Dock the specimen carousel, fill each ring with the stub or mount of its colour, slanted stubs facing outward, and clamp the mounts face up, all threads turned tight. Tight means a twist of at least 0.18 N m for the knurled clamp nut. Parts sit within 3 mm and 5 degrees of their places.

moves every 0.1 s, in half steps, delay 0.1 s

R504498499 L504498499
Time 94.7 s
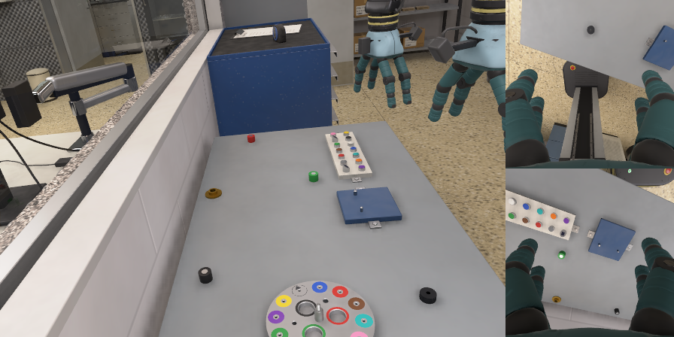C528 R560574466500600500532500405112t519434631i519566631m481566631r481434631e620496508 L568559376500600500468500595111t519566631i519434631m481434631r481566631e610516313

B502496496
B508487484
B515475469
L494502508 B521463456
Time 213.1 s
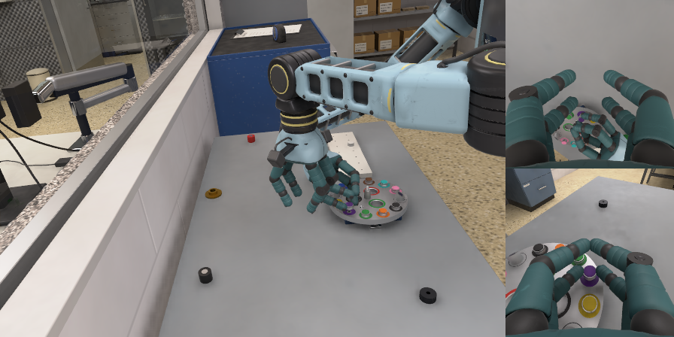C528 R536617430544539419412500452000t519494631i519507630m481515632r481485632e578585512 L510597402500600499418500557030t518523631i519477631m481478631r481523631e559538344

R503516501
hold
hold
hold
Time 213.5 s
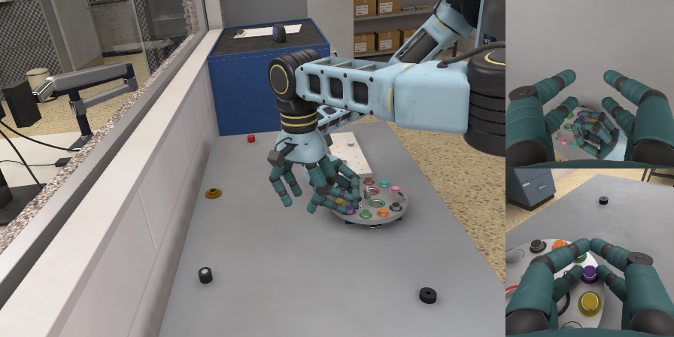C528 R536620430544539419412500452000t519494631i519507630m481515632r481485632e578586512 L510597403500600499418500557030t518523631i519477631m481478631r481523631e559538344

Rt500501499
Rt500498499i500500499m500496498r500504498
Rt500492500i500507500m500500499r500500499
Rt500489501i500511501m500503500r500497500
Rt500490501i500511501m500503500r500497500
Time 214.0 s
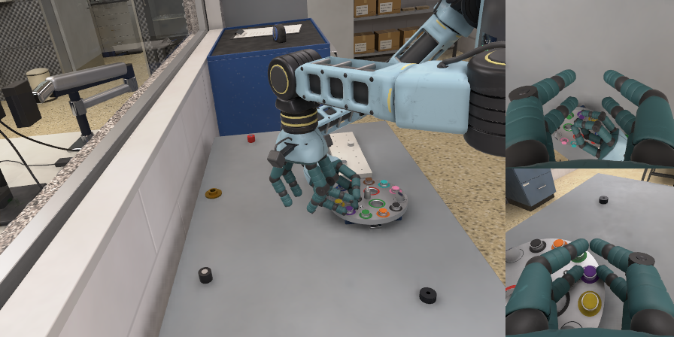C528 R536620430544539419412500453004t519490630i519509630m481516631r481484631e578586512 L510597402500600499418500557030t518523631i519477631m481478631r481523631e559538344

Rm500503500r500496500
hold
Rm500501500
Rr500497500
R503488501
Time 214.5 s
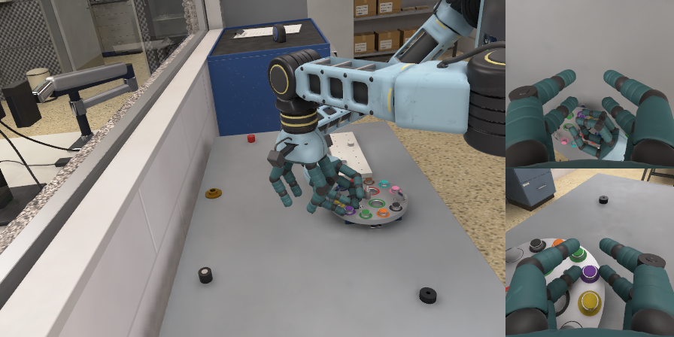C528 R536620430544539419412500453021t519481631i519519631m481519631r481482631e578586512 L510597403500600499418500557030t518523631i519477631m481478631r481523631e559538344

R501478504r500497501
R495470523500502500500r500500501e498490524
R489470546500504500500r500501500
R483474578500508500500r500502500
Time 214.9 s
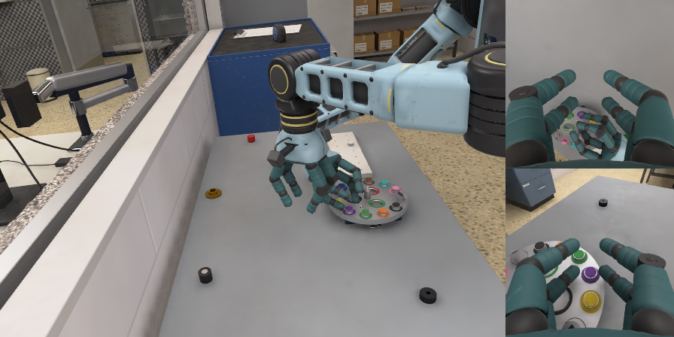C528 R535617432543540419412500453021t519481631i519519631m481519631r481480631e578585513 L510597402500600499418500557030t518523631i519477631m481478631r481523631e559538344

R477480602500510500500
R475490615500510500500
R473496620500512500500
R473500620498512501500
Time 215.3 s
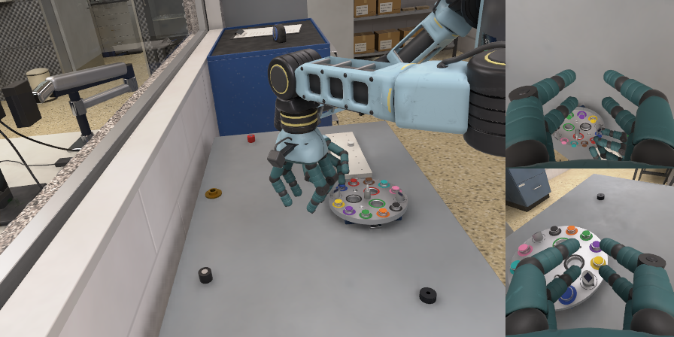C528 R531614450538540416409500459021t519481631i519519631m481519631r481481631e580583523 L510597403500600499418500557030t518523631i519477631m481478631r481523631e559538344

R472502618498512501500
R475506613500512500500
R476510604500510500500
R482516581
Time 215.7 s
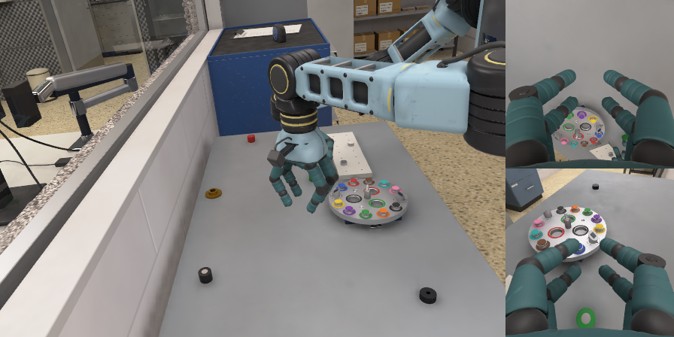C528 R525615470531539413406500466021t519481631i519519631m481519631r481481631e583581530 L510597403500600499418500557030t518523631i519477631m481478631r481523631e559538344

R488518555500504500500
R496514529
hold
hold
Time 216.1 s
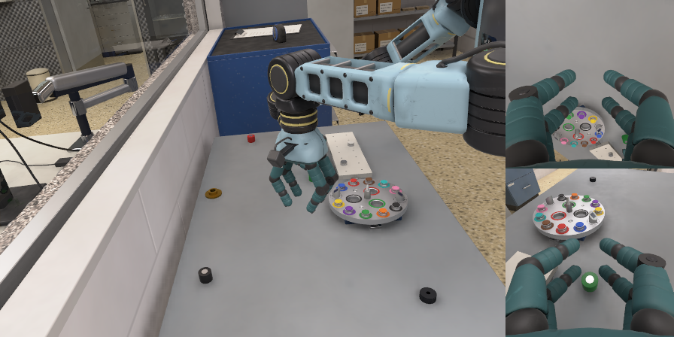C528 R523617479529539413405500468021t519481631i519519631m481519631r481481631e582579532 L510597403500600499418500557030t518523631i519477631m481478631r481523631e559538344

hold
R502512499t500494500i500505500m500505500r500495500
R502526499
R502536499i500505500r500495500
R502534499
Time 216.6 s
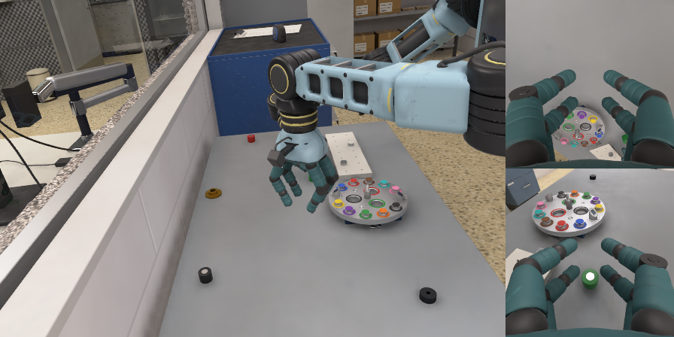C528 R523619480529539413405500468028t519477631i519522631m481522631r481479631e581579531 L510597403500600499418500557030t518523631i519477631m481478631r481523631e559538344

R502524499
hold
hold
hold
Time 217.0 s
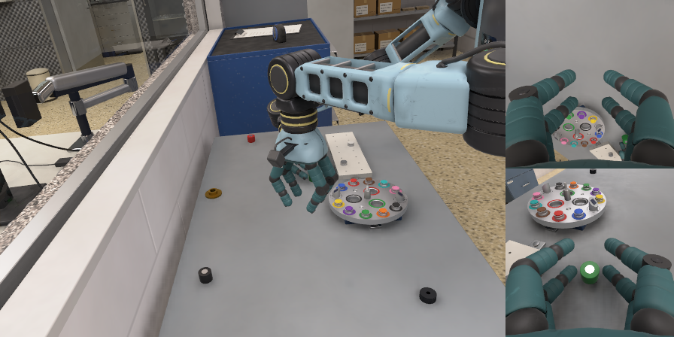C528 R523624479530539413405500468032t519476631i519524631m481524631r481476631e580580529 L510597403500600499418500557030t518523631i519477631m481478631r481523631e559538344

hold
Rm500495501r500505501
hold
Rm500495501
Rm500493500r500506500
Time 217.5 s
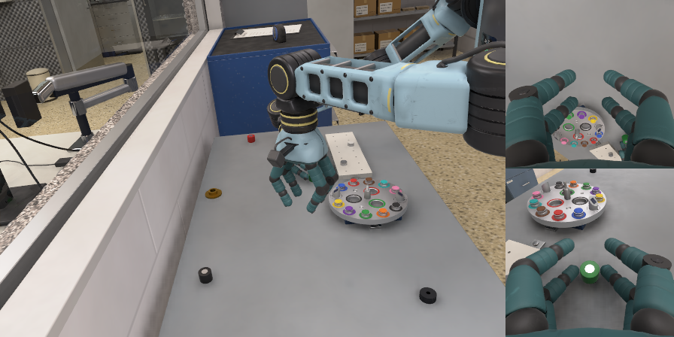C528 R523624479529539413405500468032t519476631i519524631m481520632r481479632e580580529 L510597403500600499418500557030t518523631i519477631m481478631r481523631e559538344

Rm500493500r500507500
Rm500493500
Rm500492499
Rm500491498r500508499
hold
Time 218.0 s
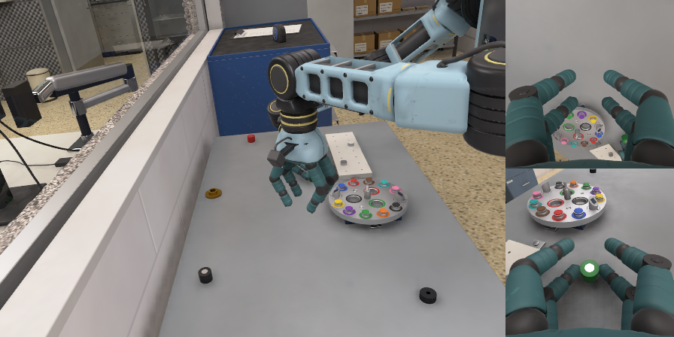C528 R523624480529539413405500468032t519476631i519524631m481518634r481481633e580580529 L510597403500600499418500557030t518523631i519477631m481478631r481523631e559538344

hold
R502486499
R504472499e503492514
R504452494e509490524
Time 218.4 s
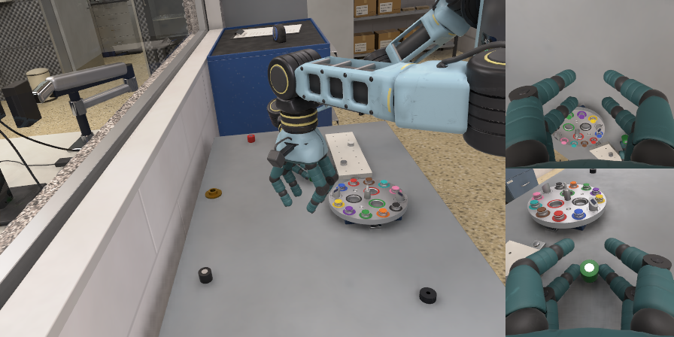C528 R523623480529539413405500468032t519476631i519524631m481518634r481481634e580579529 L510597403500600499418500557030t518523631i519477631m481478631r481523631e559538344

R510434488
R520418474
R531410457
R545414435
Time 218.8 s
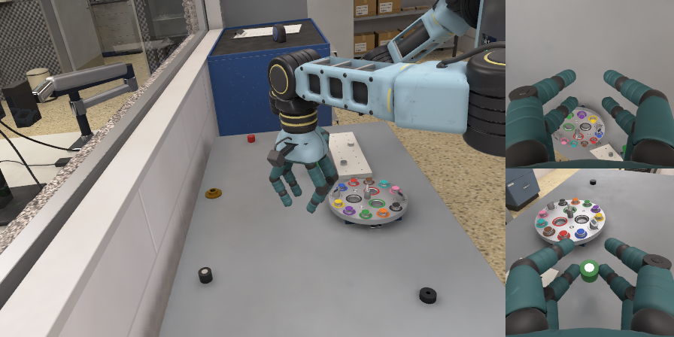C528 R525612477529540413405500468032t519476631i519524631m481518634r481481634e583578534 L510597403500600499418500557030t518523631i519477631m481478631r481523631e559538344

R555426421
R561446410
R565462402
R568482399
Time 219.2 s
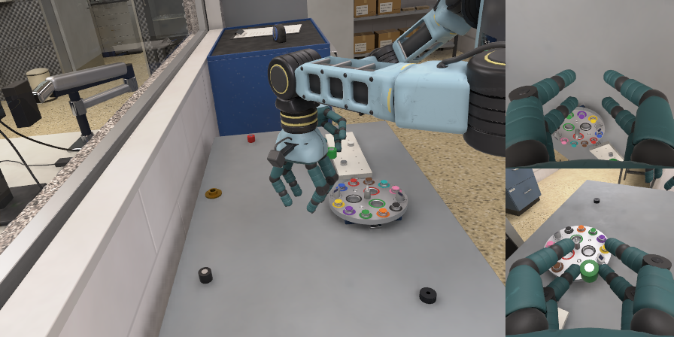C528 R534600463529540413405500468032t519475631i519524631m481518634r481481634e589579538 L510597403500600499418500557030t518523631i519477631m481478631r481523631e559538344

R569500397
R568522399
R562542408
R553564422
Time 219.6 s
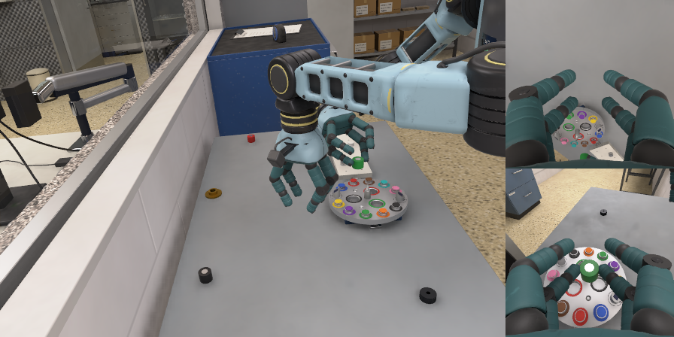C528 R545601446529539413405500468032t519475631i519524631m481518634r481481634e593583536 L510597403500600499418500557030t518523631i519477631m481478631r481523631e559538345

R540578441e515526471
R527576463
R514562480
R507538491
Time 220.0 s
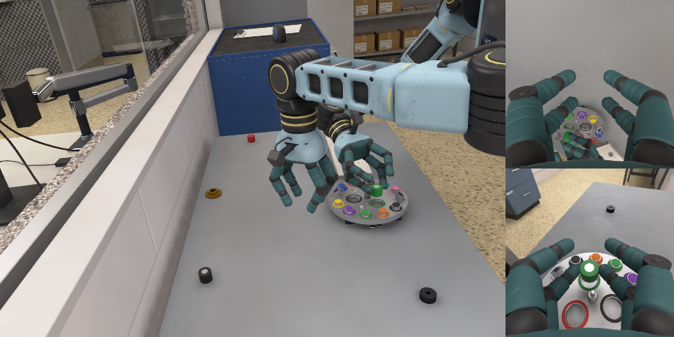C528 R551613436530539413405500468032t519475631i519524631m481518634r481481634e595588532 L510597403500600499418500557030t518523631i519477631m481478631r481523631e559538345

R504518499
hold
hold
hold
R501500502
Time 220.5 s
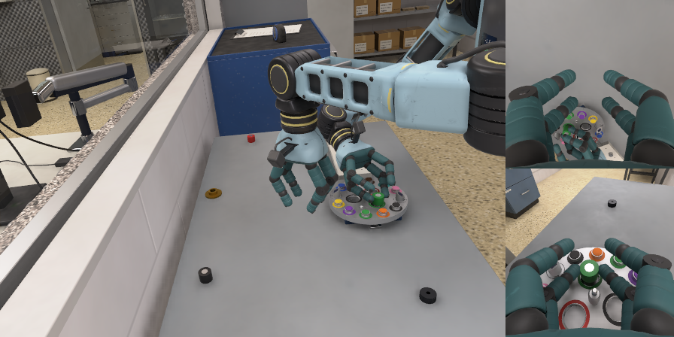C528 R552617436529539413405500468032t519475631i519524631m481518634r481481634e596589530 L510597403500600499418500557030t518523631i519477631m481478631r481523631e559538345

R499500504
hold
R499502503
R500510500
R502516499
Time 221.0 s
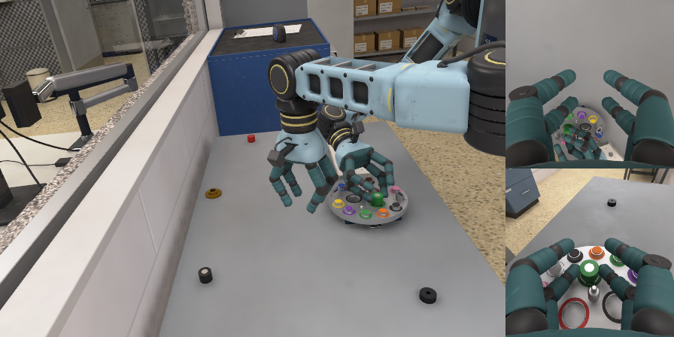C528 R551617436529539413405500468032t519475631i519524631m481518634r481481634e596589531 L510597403500600499418500557030t518523631i519477631m481478631r481523631e559538345

hold
R503508501
hold
hold
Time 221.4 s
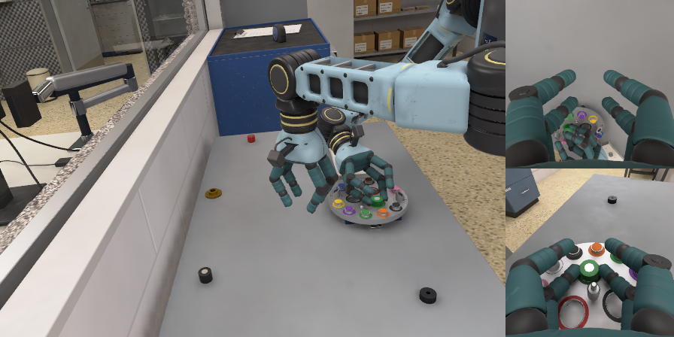C528 R551620436529539413405500468032t519475631i519524631m481518634r481481634e596589530 L510597403500600499418500557030t518523631i519477631m481478631r481523631e559538345

Rm500494498r500506498 L484504497497502503500t500501500i500499500m500498500r500501500
Rm500498500r500502500 L459512493492506507500
Rt500499500i500501500m500501500r500499500 L430522489484512514500
Rt500496500i500504500m500503500r500496500 L409530488475518520500
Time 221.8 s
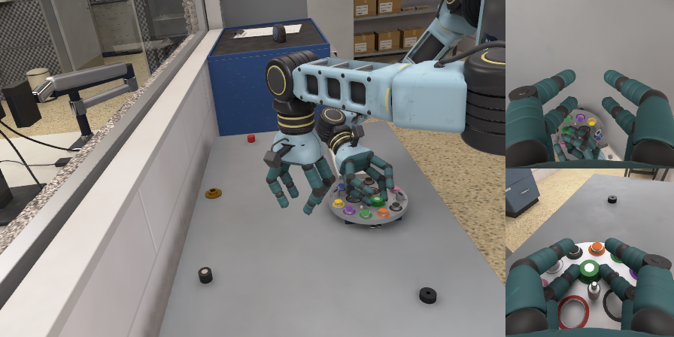C528 R551620436529539413405500468032t519475631i519524631m481518634r481481634e597589530 L507598402498600497418500558031t518523631i519476631m481476631r481524631e558538346

Rt500498500i500502500m500503499 L400532487471522525500
R502498499t500502500i500499500 L402532488468524529500
R504488499t500503500r500497500 L406530487469524532500
R501476504m500501500r500497500 L409530488469524532500
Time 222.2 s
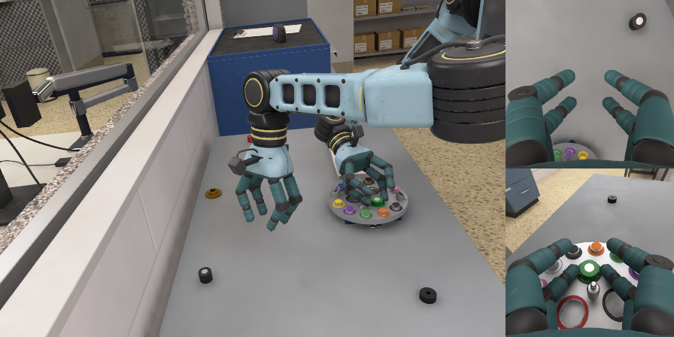C528 R551620437529539413405500468037t519473631i519526631m481521633r481479634e597589530 L491604399486597483425501567031t518524631i519476631m481476631r481524631e554539357

R488466519m500507499r500493498 L409532488470524534500
R470462541m500505499r500496498 L409534488472524535500
R450462567m500503498r500498498 L406540487474522535500
R433464586r500501499 L409544488478522533500
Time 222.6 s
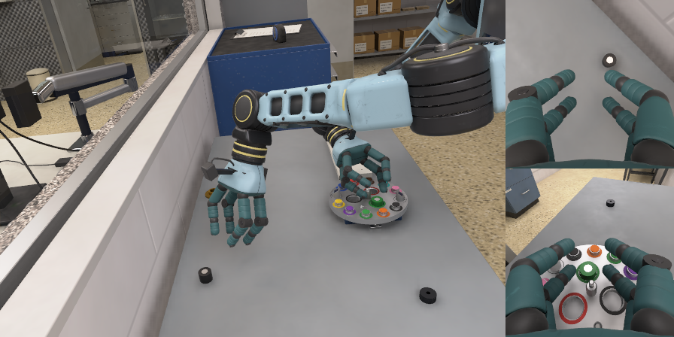C528 R549615439529539413405500468032t519476631i519524631m481525633r481474633e596588532 L474609397465589470435501576031t518524631i519476631m481476631r481524631e551542367

R424468597m500499499r500502499 L426542488482518526500
R421472600r500502499 L448534491488512519500
R419474601m500499500 L473522495494508513500
R419476601
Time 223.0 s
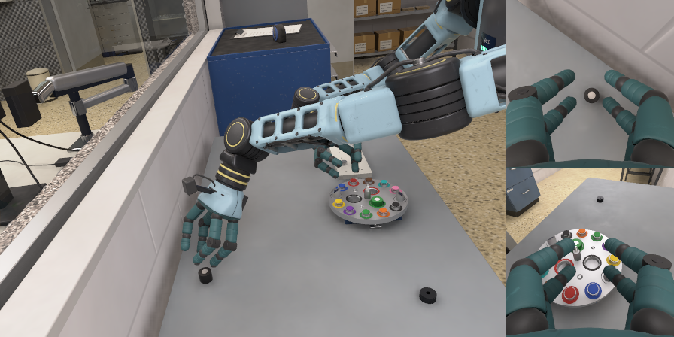C528 R537610455529539413405500468032t519476631i519524631m481525631r481475631e591583535 L460616395450579464443501582031t518524631i519476631m481476631r481524631e551549378

R419478601
R419480601
R422486598
R427492592
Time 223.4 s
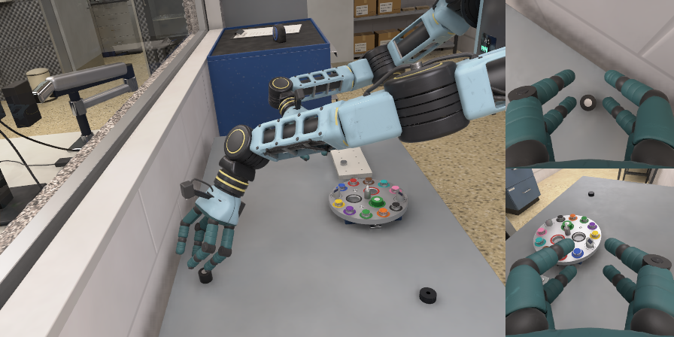C528 R522606473529539413405500468032t519476631i519524631m481524631r481476631e582577533 L458618395446577465445500583031t518524631i519476631m481476631r481524631e552550379

R443500573
R461504550
R482506526
hold
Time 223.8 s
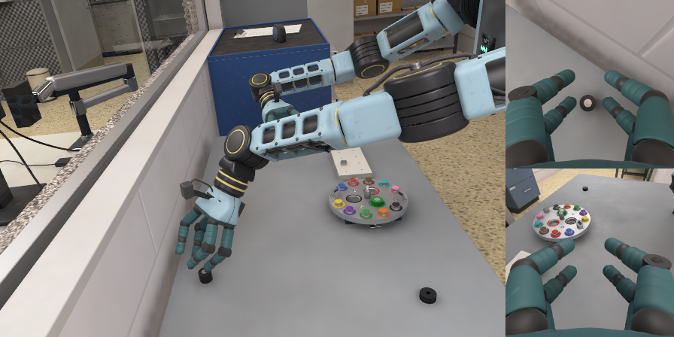C528 R511605487529538412405500468032t519476631i519524631m481524631r481476631e570568527 L458618395446577465445500583031t518524631i519476631m481476631r481524631e552550379

R501500502
hold
hold
hold
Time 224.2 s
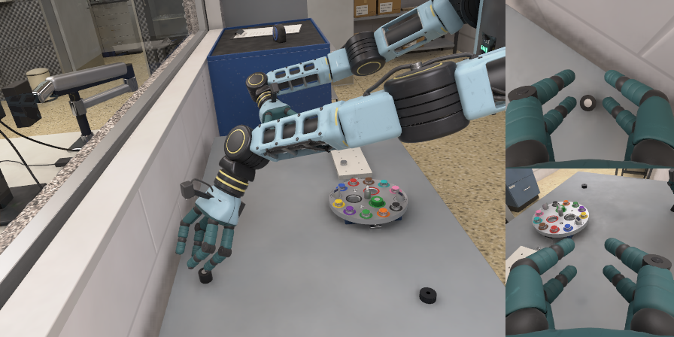C528 R510606489529539413405500468032t519476631i519524631m481524631r481476631e568566525 L458618395446577465445500583031t518524631i519476631m481476631r481524631e552550379

L505512496
L507526495
L507534495
L505534496
L505522496
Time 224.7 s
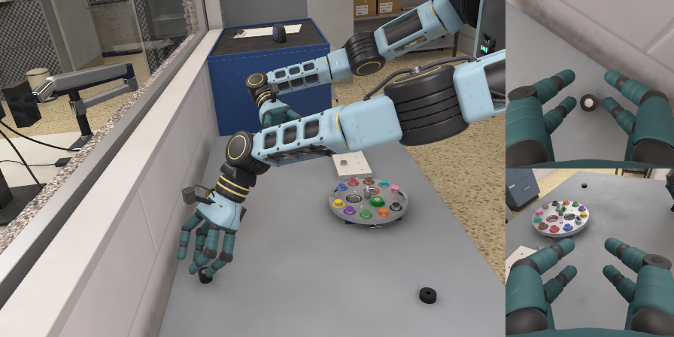C528 R510606489529539413405500468032t519476631i519524631m481524631r481476631e568566525 L458621394446577465445500583031t518524631i519476631m481476631r481524631e552552381

hold
L506502498
hold
hold
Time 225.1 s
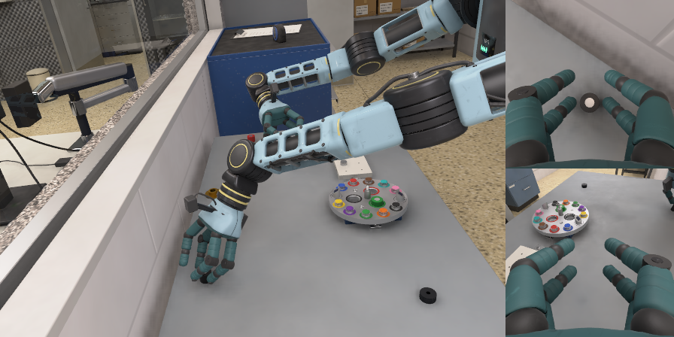C528 R510606489529539413405500468032t519476631i519524631m481524631r481476631e568566525 L459625394446577465445500583031t518524631i519476631m481476631r481524631e553554382

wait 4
L505496496
hold
hold
L504498499
hold
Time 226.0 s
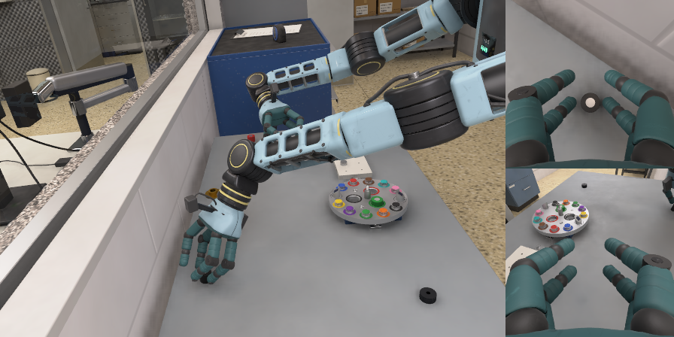C528 R510606489529539413405500468032t519476631i519524631m481524631r481476631e568566525 L459624394446577465445500583031t518524631i519476631m481476631r481524631e553554382

hold
Lm500505501r500495501
hold
hold
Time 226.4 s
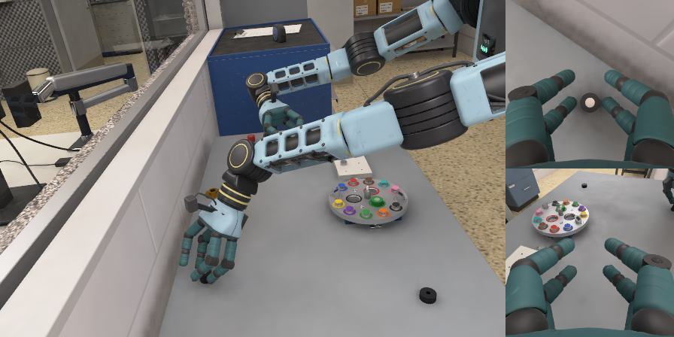C528 R510606489529539413405500468032t519476631i519524631m481524631r481476631e568566525 L459624394446577465445500583031t518524631i519476631m481477632r481522631e553554382

Lm500506501r500494501
Lm500507500r500493500
Lm500507500
Lm500508499r500493499
Lm500509498r500492499
hold
Lm500508498
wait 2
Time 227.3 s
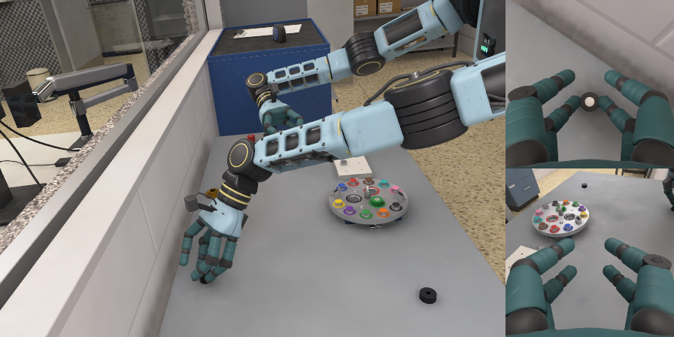C528 R510606489529539413405500468032t519476631i519524631m481524631r481476631e568566525 L459624394446577465445500583031t518524631i519476631m481482634r481518634e553554382

L503488497
L508476499
L527468511
L553466530500502500500
L582466545500506500500
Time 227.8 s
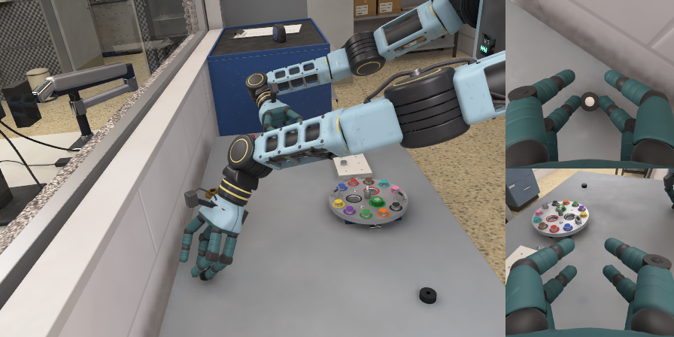C528 R509606489529539413405500468032t519476631i519524631m481524631r481476631e568566525 L460622395446577465445500583031t518524631i519476631m481482634r481519634e552551379

L605470556500508500500
L618476562499510498500e501466455
L622480567499510498500e499472475
L620484569499512498500
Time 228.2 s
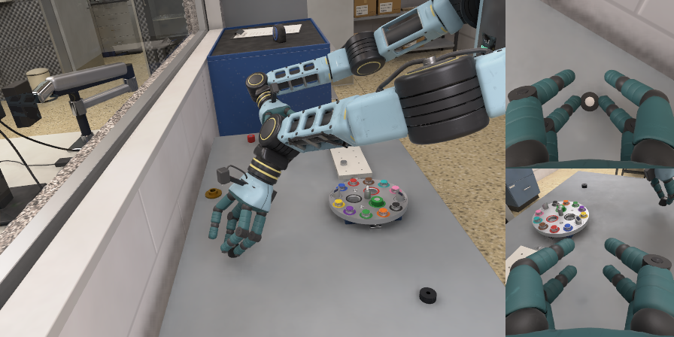C528 R510606489529539413405500468032t519476631i519524631m481524631r481476631e567566525 L475616404444576467448499586031t518524631i519476631m481482634r481519634e552545368

L620486569499512498500
L622488569499512498500
L622488569499512498500
L622492569499512498500
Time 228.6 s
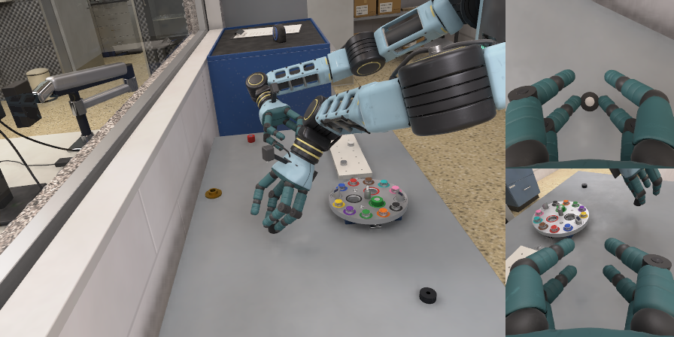C528 R510606489530539413405500468032t519476631i519524631m481524631r481476631e568567525 L496614416442576471455500589031t518524631i519476631m481482634r481519634e552542366

L620494569500512500500
L620498569500512500500
L620500569500512500500
L620506568499510498500
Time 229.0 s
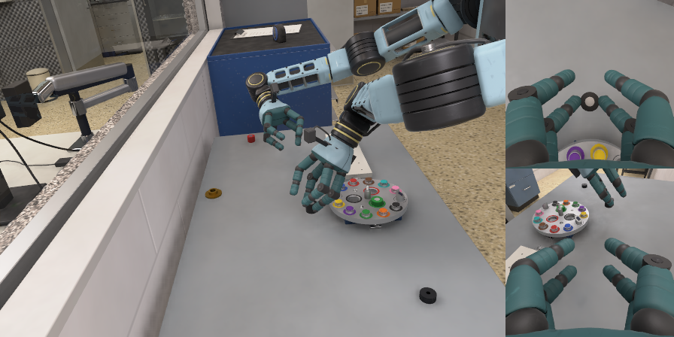C528 R510606489530539413405500468032t519476631i519524631m481524631r481476631e568567525 L516613428440576475462500592031t518524631i519476631m481482634r481519634e551543371

L612512564501508497500
L588520549499506498500
L561524533500504500500
L534520518
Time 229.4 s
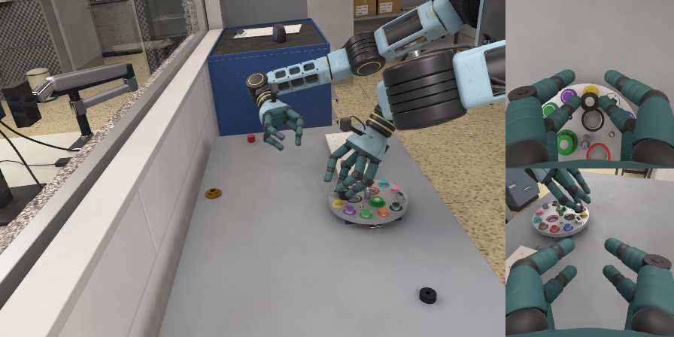C528 R510606489529539413405500468032t519476631i519524631m481524631r481476631e567567525 L535615440439576479467500594031t518524631i519476631m481482634r481519634e551547381

hold
hold
hold
hold
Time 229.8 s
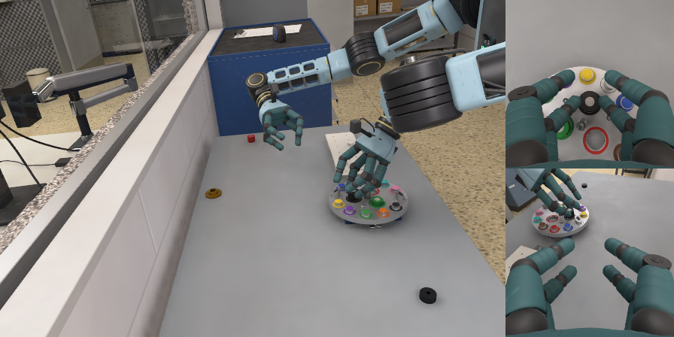C528 R510606489529539413405500468032t519476631i519524631m481524631r481476631e567567525 L539617442439576479468500595031t518524631i519476631m481482634r481519634e552549385

hold
hold
L499500498
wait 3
L504500499
L506500498
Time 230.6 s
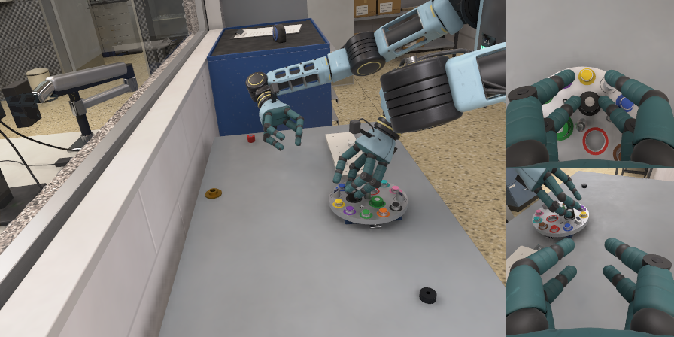C528 R510606489529539413405500468032t519476631i519524631m481524631r481476631e567567525 L538617442439576479468500595031t518524631i519476631m481482634r481519634e552549385

hold
L504504499
L502510499
L502516499
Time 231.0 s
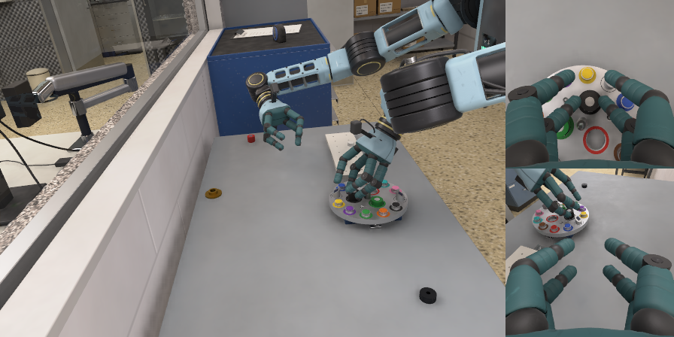C528 R510606489529539413405500468032t519476631i519524631m481524631r481476631e567567525 L539618442439576479468500595031t518524631i519476631m481482634r481519634e552550385

hold
L501506497
L501502497
hold
hold
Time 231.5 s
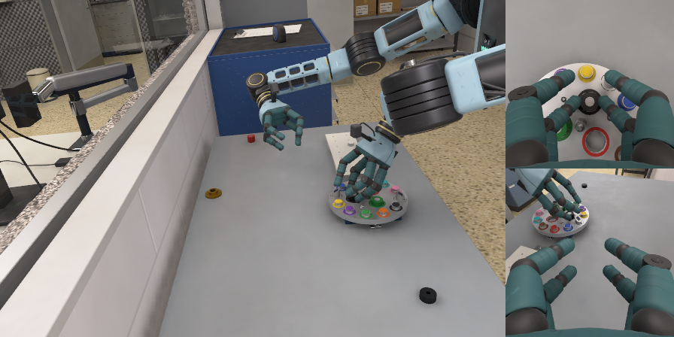C528 R510606489529539413405500468032t519476631i519524631m481524631r481476631e567567525 L539620442439576479468500595031t518524631i519476631m481482634r481518634e552551385

R497500514502506499500 Lm500504499r500496499
R489502534502514499500 Lm500501500r500501500
R479504559504526501500 Lt500502500i500498500m500498500r500502500
R473504573507536502500 Lt500504500i500496500m500496500r500505500
R473506578507542502500 Lt500501500i500499500r500504500
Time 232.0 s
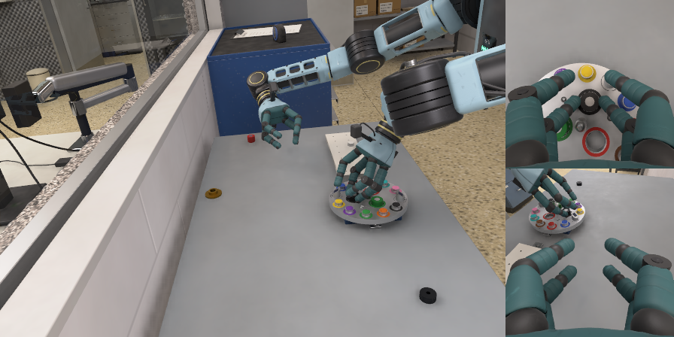C528 R508607494523540411403500475032t519476631i519524631m481524631r481476631e567565526 L539620442439576479468500595032t518524631i519476631m481481634r481519634e552551385

R474506575507544502500 L501498497t500499500i500501500
R474506571507546502500 L501488497m500497500r500504500
R475504566509546501500e545508548 L502476495t500498500
R478504563508546499500e545506548 L505462477502500495500m500493498r500508498
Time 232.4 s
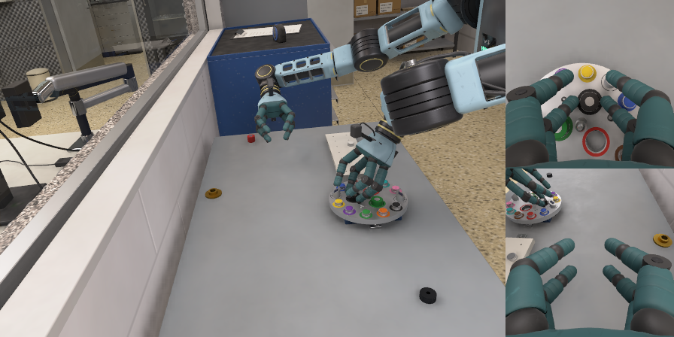C528 R502608507500544410400500500032t519476631i519524631m481524631r481476631e573567534 L539619442439576479468500595034t518525631i519475631m481478634r481522634e552550385

R479506561508544499500 L508452452504500488500m500496498r500504498
R479506559506546500500 L513448417508500480500m500498498r500501498
R476504557506546500500 L517450392508500474500m500501499r500498499
R477506559508546497500 L518458379509500471500m500502499r500497499
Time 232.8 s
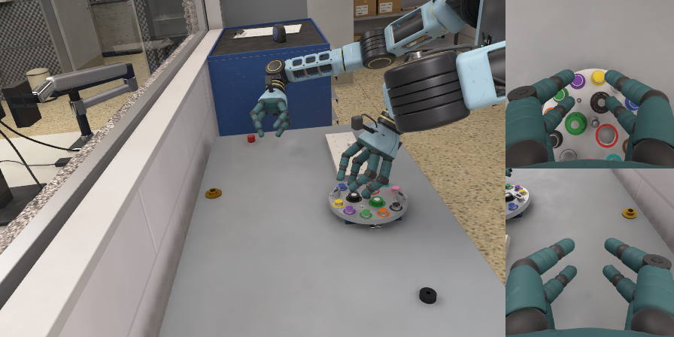C528 R497610518477548415404500526032t519476631i519524631m481524631r481476631e581568542 L540612436444580481468500595032t518524631i519475631m481474632r481527632e551546376

R477506559508546497500 L519470381509500471500
R477508561508546497500 L516486403507500478500
R476510564506546498500 L513500429503498486500m500501500
R474510569505544496500 L509506461
